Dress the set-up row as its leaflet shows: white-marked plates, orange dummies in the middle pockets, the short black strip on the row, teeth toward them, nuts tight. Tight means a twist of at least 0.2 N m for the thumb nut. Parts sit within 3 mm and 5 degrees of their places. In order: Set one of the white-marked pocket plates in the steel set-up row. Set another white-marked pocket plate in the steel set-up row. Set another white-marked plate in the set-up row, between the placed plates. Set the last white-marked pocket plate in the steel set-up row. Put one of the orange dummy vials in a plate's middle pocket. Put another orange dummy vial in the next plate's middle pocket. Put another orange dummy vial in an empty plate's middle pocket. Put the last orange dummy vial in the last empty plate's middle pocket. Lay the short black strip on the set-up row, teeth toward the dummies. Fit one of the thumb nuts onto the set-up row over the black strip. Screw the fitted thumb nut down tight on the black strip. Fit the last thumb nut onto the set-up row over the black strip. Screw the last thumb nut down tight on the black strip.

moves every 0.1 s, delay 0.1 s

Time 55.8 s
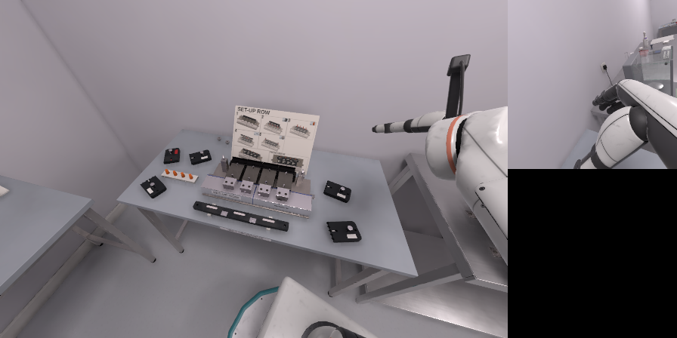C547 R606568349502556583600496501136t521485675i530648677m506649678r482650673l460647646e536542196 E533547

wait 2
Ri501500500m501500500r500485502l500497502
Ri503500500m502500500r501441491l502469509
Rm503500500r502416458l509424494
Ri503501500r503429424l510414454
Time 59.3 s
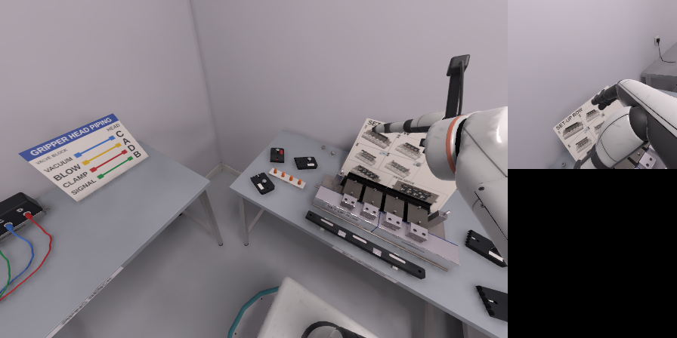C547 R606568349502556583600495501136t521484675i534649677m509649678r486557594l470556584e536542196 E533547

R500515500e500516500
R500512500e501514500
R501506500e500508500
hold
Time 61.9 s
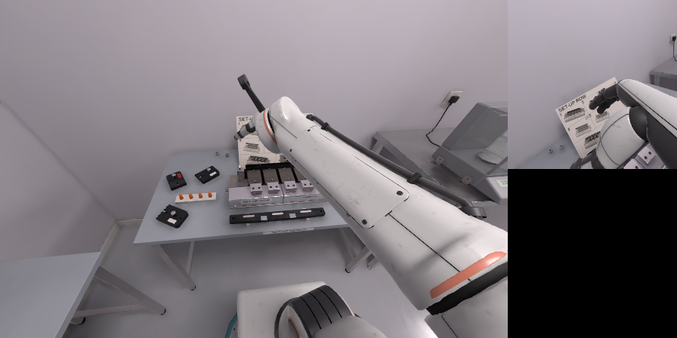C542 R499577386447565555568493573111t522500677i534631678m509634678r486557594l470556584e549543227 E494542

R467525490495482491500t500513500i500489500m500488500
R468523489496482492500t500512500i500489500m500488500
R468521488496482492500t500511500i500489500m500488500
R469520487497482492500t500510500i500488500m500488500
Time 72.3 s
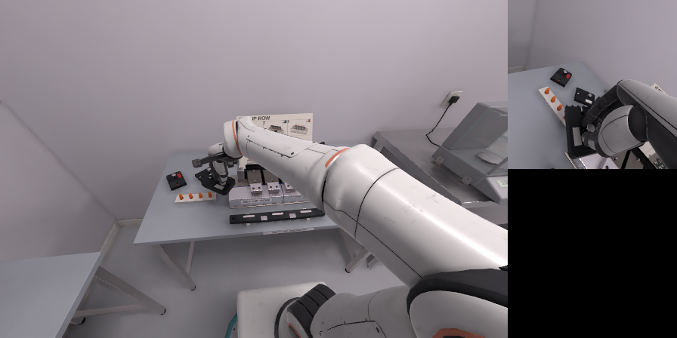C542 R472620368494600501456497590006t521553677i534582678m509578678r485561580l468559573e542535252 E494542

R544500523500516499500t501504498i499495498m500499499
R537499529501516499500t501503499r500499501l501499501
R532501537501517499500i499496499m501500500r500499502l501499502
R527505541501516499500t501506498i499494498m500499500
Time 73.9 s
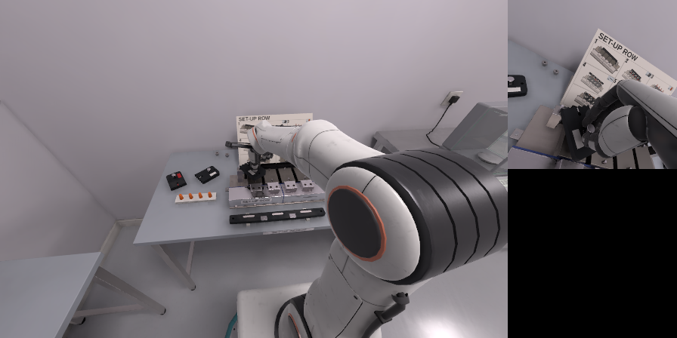C542 R502636402494600505510496599007t520552677i534581678m509579678r486560582l469558575e533535273 E494542

R508496497500501500500t502502499i499498499r500499503
R508496496500506500500r500499503l501499503
R505497496500512500500
R500498497501516500500t501505499i499495498
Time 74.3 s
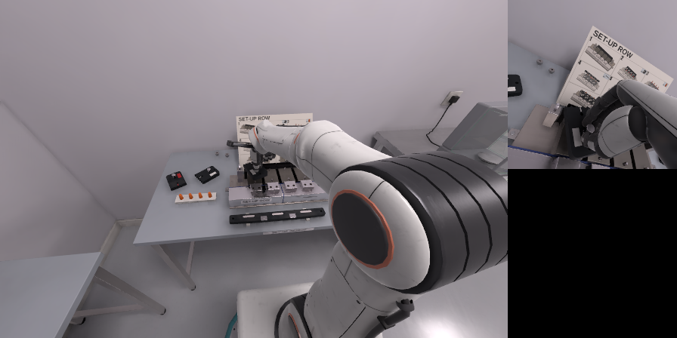C542 R505635401494600505516496599007t522551676i534582678m509578678r486559586l470557578e533535272 E494542

R497499498501517499500t501507498i498494498m500498499r500501498l500501498
R495500499500518499500t501508498r500501496l500501497
R495500500500518500500l500501497
R495500500500517500500i499494498r499501496l500501497
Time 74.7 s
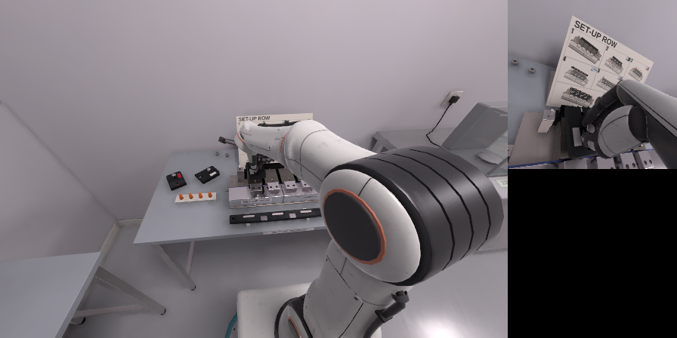C542 R503635401496600507542495591006t522552676i533582678m509578678r486560583l469558576e532535273 E494542

R495500500500515499500
R496500499500512499500
R497500499500510500500
R499499499500506500500t500506498r500501499l500501499
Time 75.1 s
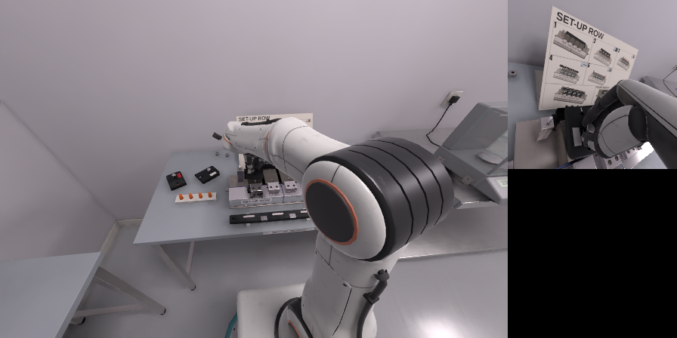C542 R502635401498600508560495580006t522552676i534582678m509578678r485560581l469559573e529536278 E494542

hold
hold
hold
hold
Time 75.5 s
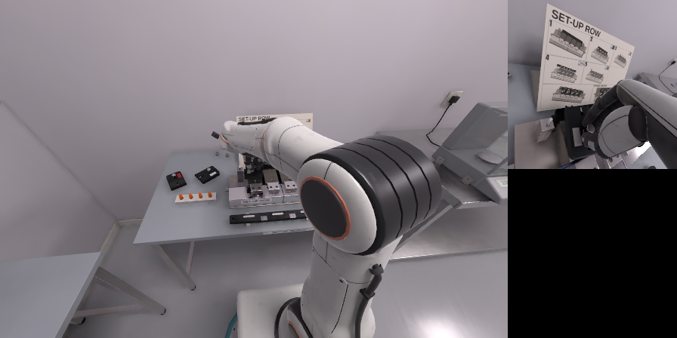C542 R501636401498600508563495577006t522552676i534581678m509578678r486561580l468560573e528536280 E494542

R502502500500490500500
R502504501500482500500
R502501500501487500500
R502499499
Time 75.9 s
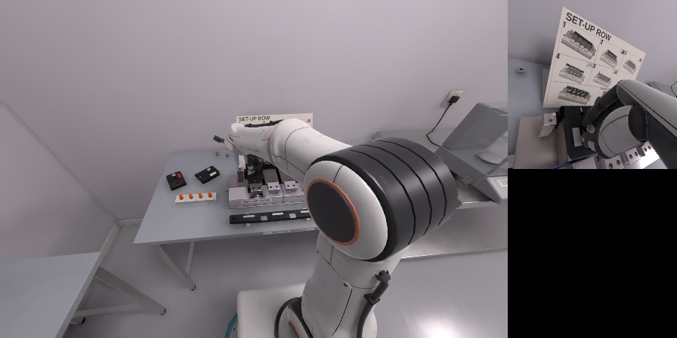C542 R501637402497600507550495587006t522552676i534581678m509578678r486561580l468560573e529536278 E494542

R501501499
R501503500
R501503499
R501503499
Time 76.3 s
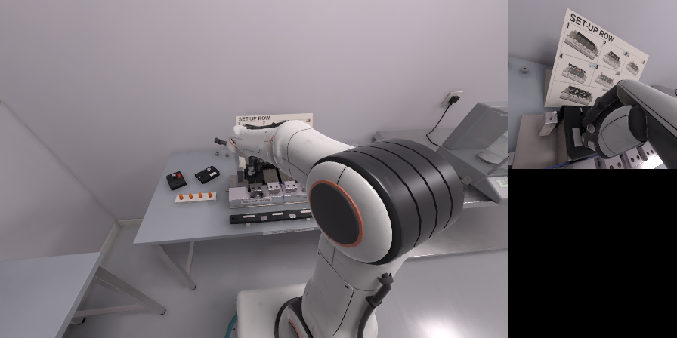C542 R502638402497600508548494587006t522552676i534581678m509578678r486561580l468560573e530536277 E494542

R500503499
R500502499t501507498
R500502499
R501502499
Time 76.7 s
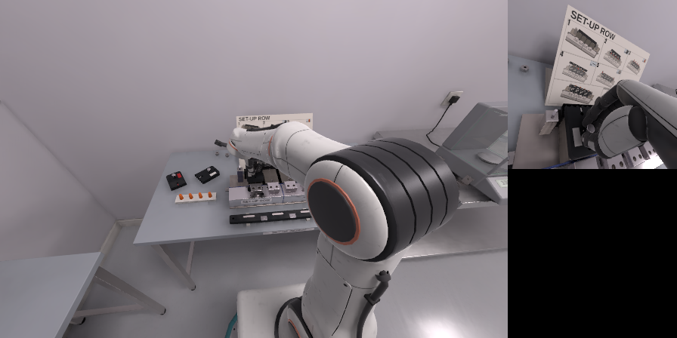C542 R502640402497600508548494587006t522552676i534581678m509578678r486561580l468560573e529536278 E494542

R501504499
R501505499
R501505499
R501503499
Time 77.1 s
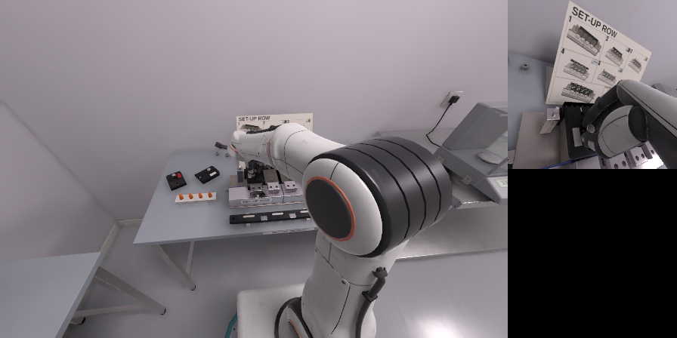C542 R502643402497600508548494587006t522552676i534581678m509578678r486561580l468560573e529536279 E494542

R501501499
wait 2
R500499500t500504499i499497499m500499499
Rt501500500i500499500m500499500
R501498499t500499500i500501500m500501500
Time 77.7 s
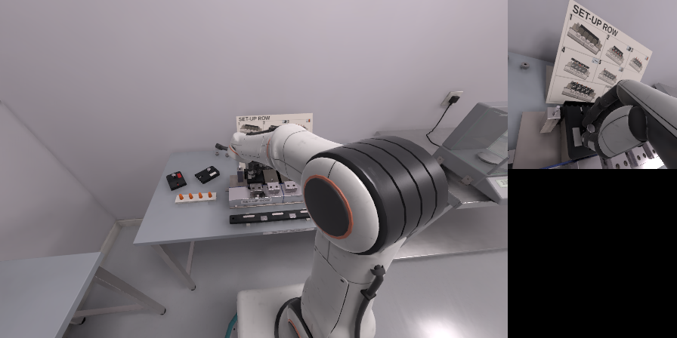C542 R502644402497600508548494587007t522552676i534581678m509578678r486561580l468560573e529536280 E494542

Rt500498500i500502500m500502500
Rt500498500i500502500m500503500
Rt500497500i500503500m500503500
R500498499t500492500i500509500m500512500r500499502l501497503
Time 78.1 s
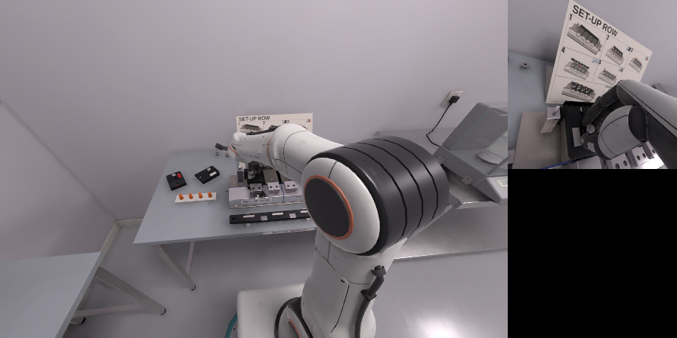C542 R502644402497600508548494587012t522549676i534584678m509581678r486561580l468560573e529536280 E494542

R500497499t500487500i500513500m500516500r500497509l501498504
R501495499t500484500i500515500m500518500r500499507l501497508
R501491499t500489500r500499504l501499505
R501484500r500500503
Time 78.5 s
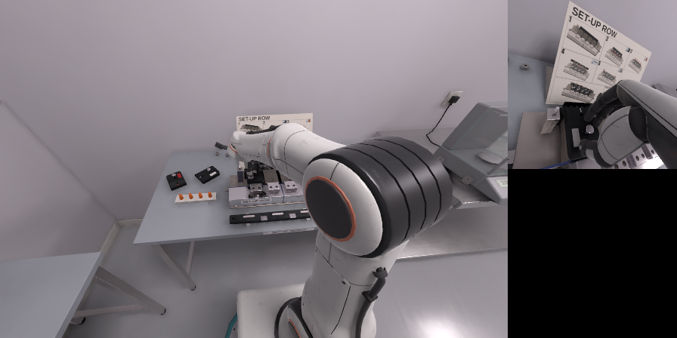C542 R502642402497600508548494587043t521535676i534599678m509599678r486559587l469556579e529536279 E494542

R502479499499499500500l501500502
R505482496500498500500r500500503l501500502
R510487493503498500500r500500503l500500502
R518486487505496499500r500500503l500500503
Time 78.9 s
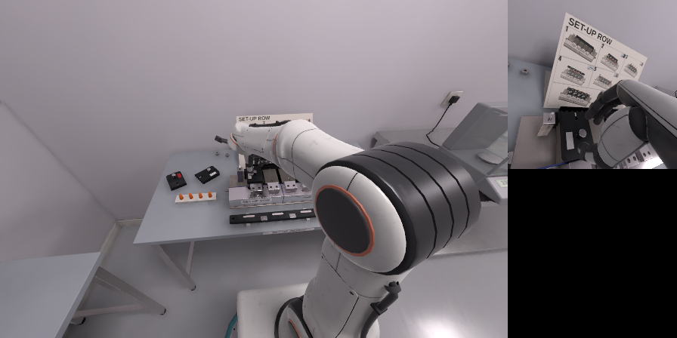C542 R503635401497600509547494588049t521531676i534601678m509602678r486558590l470556582e531535275 E494542

R526481482507493498500
R531477478507492498500r500499502
R535476476506492499500l501499501
R535480478502491499500
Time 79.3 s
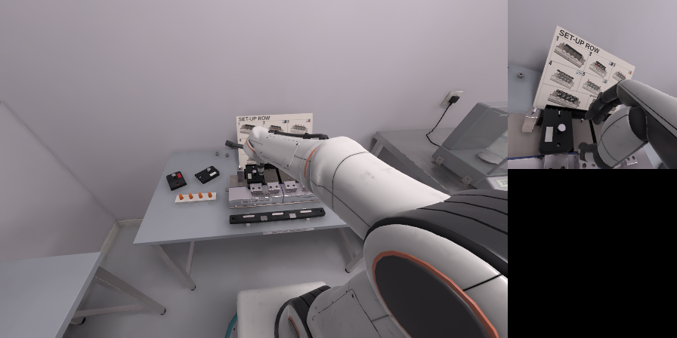C542 R514626393498598519537484591049t521531676i534601678m509602678r486558593l469556584e537534259 E494542

R534486483498491497500
R534492491495492496500
R536495498494492495500
R539498506495491494500
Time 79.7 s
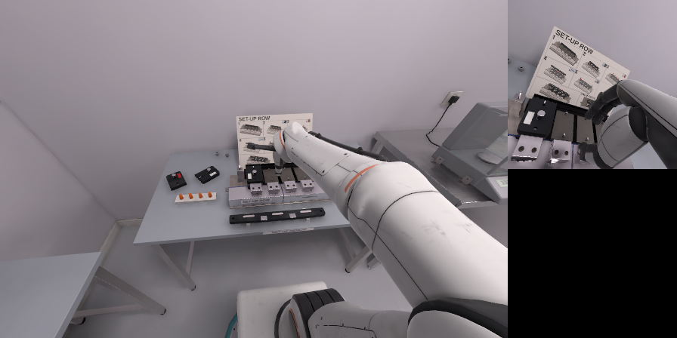C542 R529621387499599516524485596049t521531676i534601678m509602678r486557594l470555585e538536245 E494542

R542500512497490494500
R542500515500490494500
R542499516502490494500
R541500516502490494500
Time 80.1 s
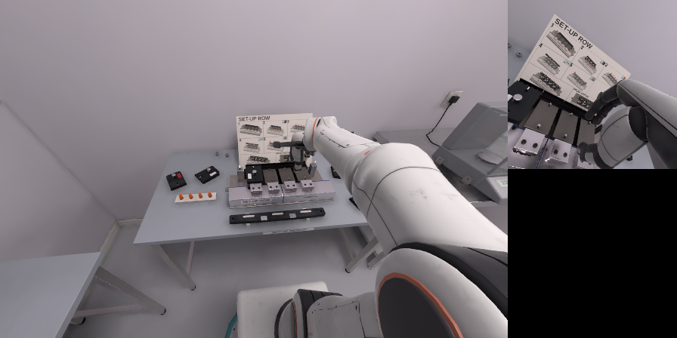C542 R547621392505599513507487599049t521531676i534601678m509602678r486557594l470555585e535535251 E494542

R540500516502491494500
R540500515503491495500
R541500515503490495500
R543500517503490495500
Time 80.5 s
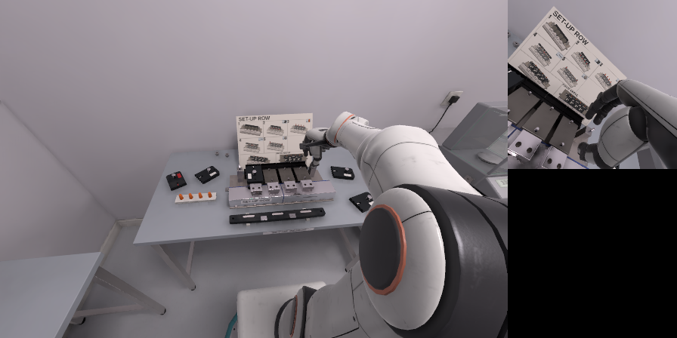C542 R565621400510598517491484598049t521531676i534601678m509602678r486557594l470555585e535534261 E494542

R545500519504490495500
R547501519505489494500
R549501519505489494500
R550500519505489495500
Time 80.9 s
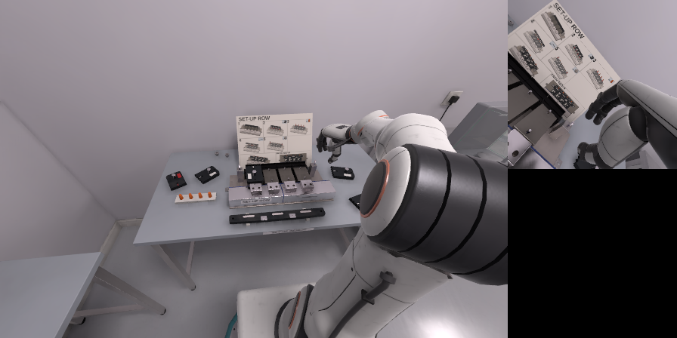C542 R585621409514596524474480594049t521531676i534601678m509602678r486557594l470555585e542535274 E494542

R547503519503489496500
R545509518501489498500
R541518517498490500500
R539526517494491502500
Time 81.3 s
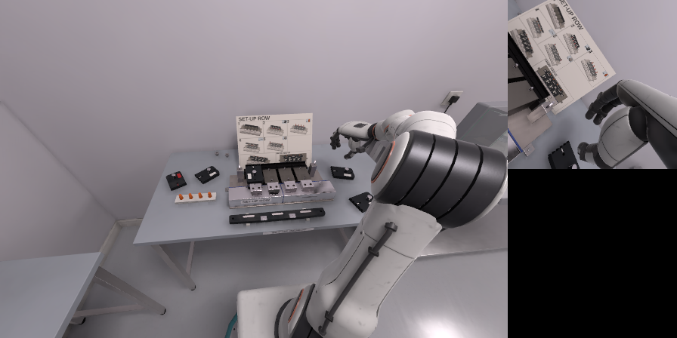C542 R606624417513595529457479588049t521531676i534601678m509602678r486557594l470555585e555541289 E494542

R533531516491492503500
R526533513489493504500
R523532511489494504500
R521530510490495503500
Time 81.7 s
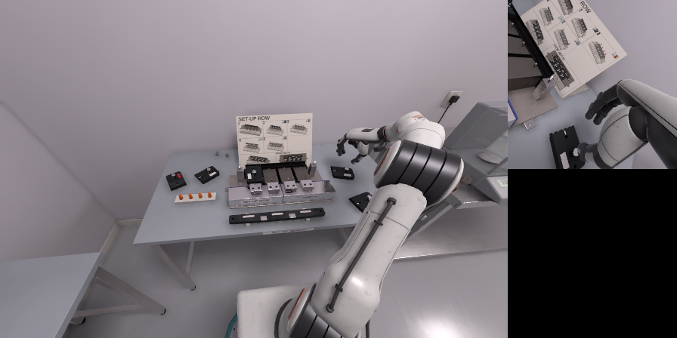C542 R619638423504599515447490584049t521531676i534601678m509602678r486557594l470555585e572556308 E494542

R518527509491496502500
R513520507492498501500
R509513505495499501500
R504505502498499500500
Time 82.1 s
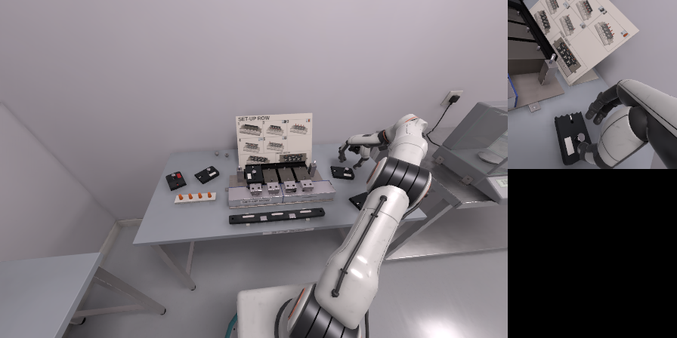C542 R626649426500600501442499582049t521531676i534601678m509602678r486557594l470555585e583576321 E494542

hold
hold
hold
hold
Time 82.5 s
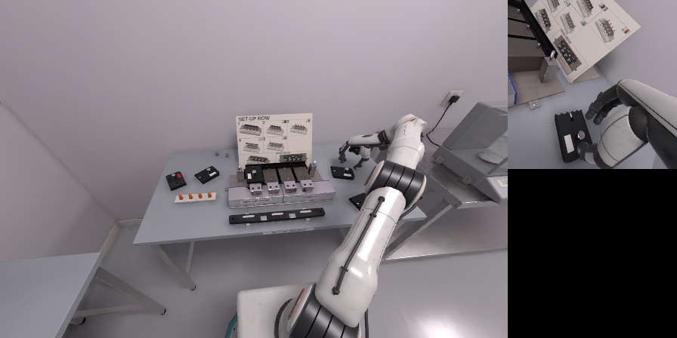C542 R627650426500600500442500581049t521531676i534601678m509602678r486557594l470555585e585580323 E494542

hold
hold
R498499500
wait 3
R500508497t500505500i500494500m500495500
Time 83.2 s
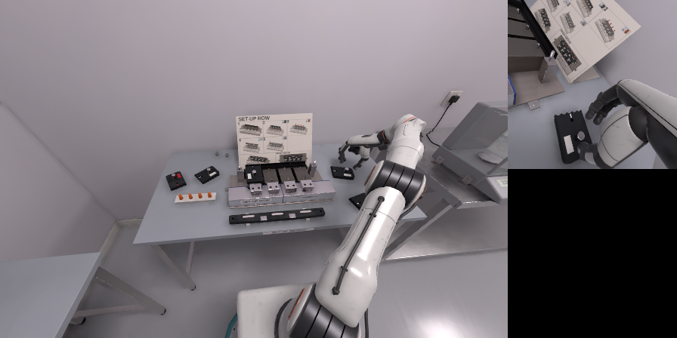C542 R627650427500600500442500581049t521531676i534601678m509602678r486557594l470555585e584580323 E494542

R500517496t500510500i500488500m500489500
R500520497t500511500i500487500m500488500
R500516498t500510500i500486500m500488500
R500512498t500510500m500488500
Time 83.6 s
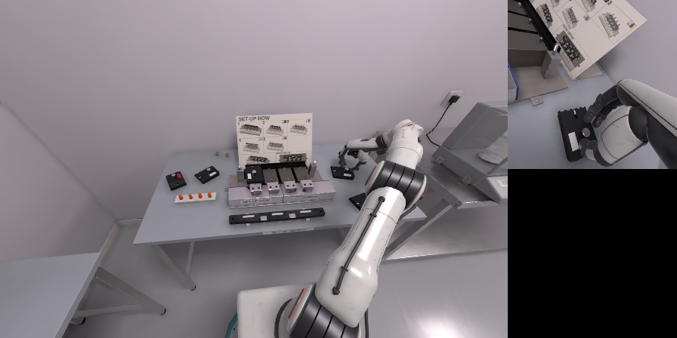C542 R627657426500600500442500581030t522540676i534591678m509592678r486557594l470555585e585581323 E494542

R499508498t500509500i500493499m500495500
R499503499t500505500i499496499m500495499
Rt500503500m500500499
Rt500502499m500498499
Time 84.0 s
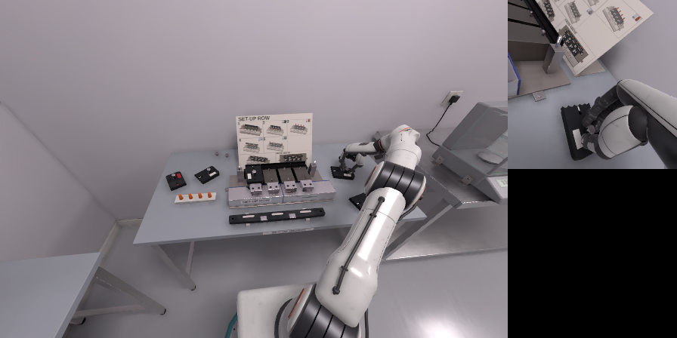C542 R627661426500600500442500581011t522550677i534581678m509583678r486557594l470555585e585581323 E494542

Rt501509497i499495498m500496498r500500497l500501497
Rt501515495i499493497m499493497r500500496l501500496
Rr500500496l501501496
Rt501513496i499494498r500500496l501501496
Rm500494498r500500496l501501496
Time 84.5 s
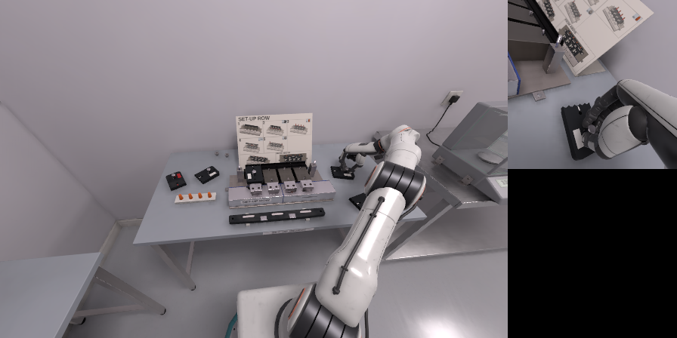C542 R627661426500600500442500581006t521553676i534579677m508580677r486557590l470556581e585581323 E494542

Ri498494498r500501496
Ri498493498r500501496l500501497
Rr500501496l500501497
Rt501511496r499501496l500501497
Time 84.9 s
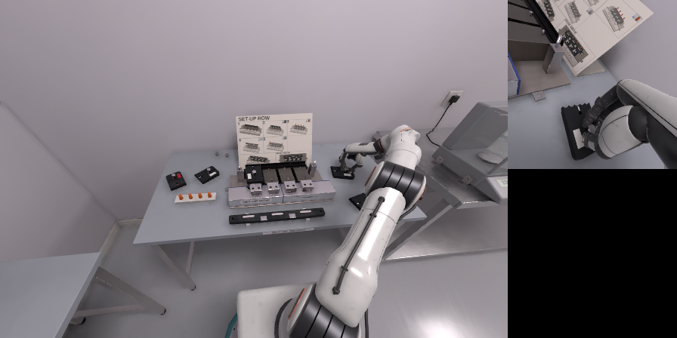C542 R627661426500600500442500581006t521553676i533579677m508580677r486558585l470557577e585581323 E494542

Rt501511497i499494498m500495498r499501496l500501497
R499497499t501510497
R499491499m500496498r500502498l500501498
R499482499i499495498
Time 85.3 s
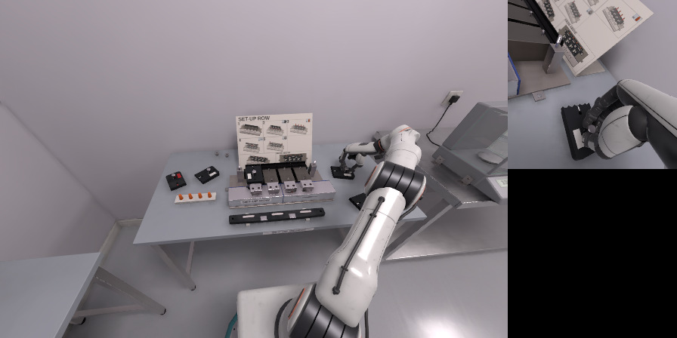C542 R627661426500600500442500581006t521552676i534579677m509580677r486559581l469558573e585581323 E494542

R499469499r500502499
R500461499
R500462499
R499470499t501513496i498493498m500494498
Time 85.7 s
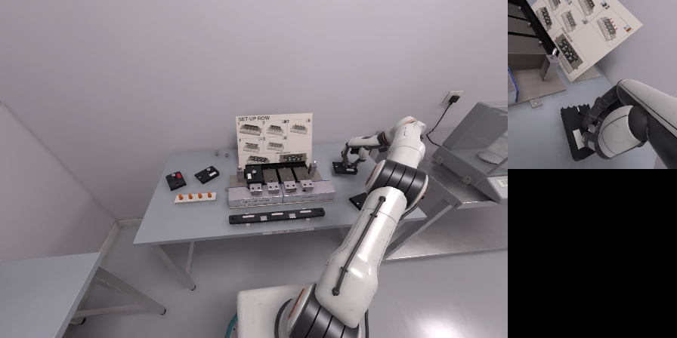C542 R627650426500600500442500581006t521553676i534580677m509580677r486561579l469559572e584579322 E494542

R498483499i498492497m500493497
Rt501514495
Rt501513496
hold
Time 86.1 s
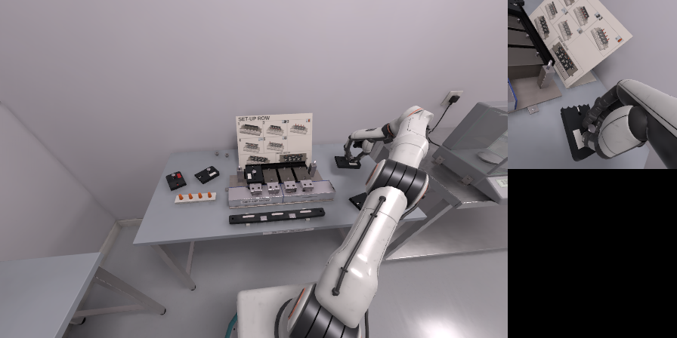C542 R627642426500600500442500581005t522553676i534579677m509580677r486561579l469559572e584579322 E494542

R499497499
R495494500500502500500
R488490501500505500500
R479483503501508501500
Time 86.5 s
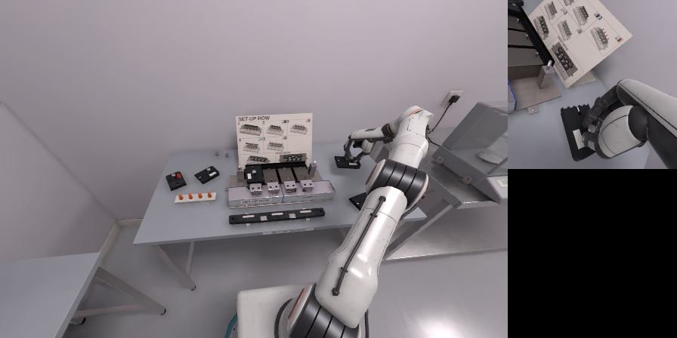C542 R626642426500600500443500582005t522553676i534579677m509580677r486561579l469559572e583578322 E494542

R472478505501511500500
R465472507501515500500
R459469508501517500500
R457467508501518500500
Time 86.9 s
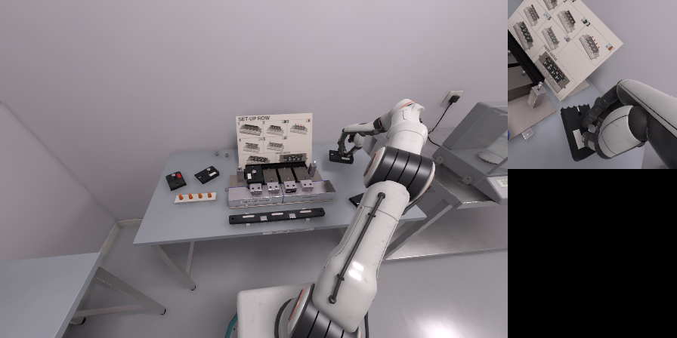C542 R615634429499600500458499591005t522553676i534579677m509580677r486561579l469559572e574564317 E494542

R457467508501518500500t501512497i499493498
R456469509501518500500
R456472509501518500500
R457478508501517500500t500511497m500494498
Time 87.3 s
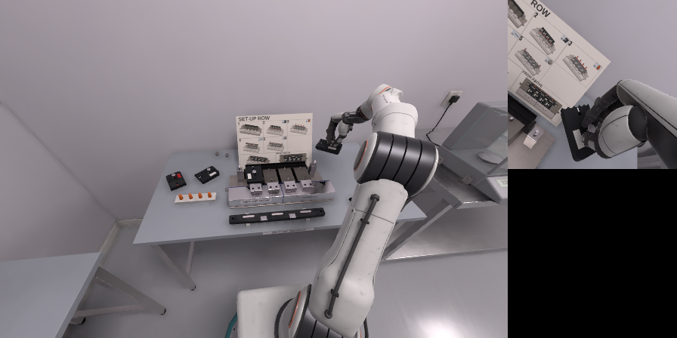C542 R596621433498600501485499599005t522553676i534579678m509580677r486561579l469559572e559551309 E494542

R457484507501518500500t500509497i498494498m500495498
R459490502501518500500t500508497
R463495495501518500500t500507497i498495498m499496498
R470498484501518500500t500506498
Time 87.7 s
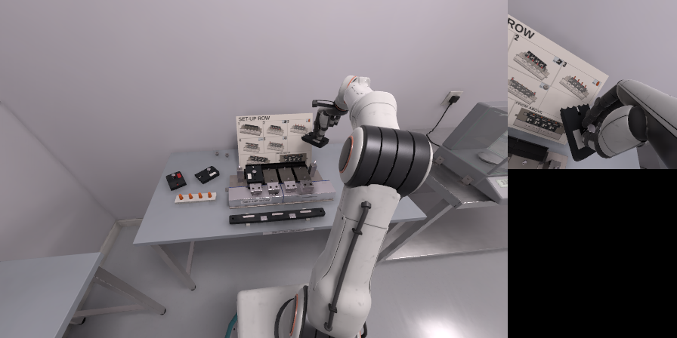C542 R578614436499600502512498599006t521553676i534579678m509580678r486561579l469559572e548545302 E494542

R475501475501517500500
R482507467500517500500t501510497i499494498m500495498
R485515463500517500500t501512497i499493498m500494498
R488526465500515500500
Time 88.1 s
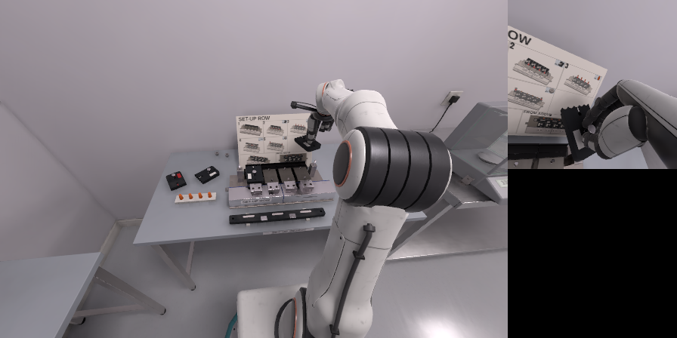C542 R567616426499600504538497592006t521552676i533579678m508580677r486561579l469559572e541539290 E494542

R490533468499514500500
R491535472499513500500t501510497
R493530477499511500500t501508497i498494498m500495498
R495524483499508500500t501507498i499495498m500496498
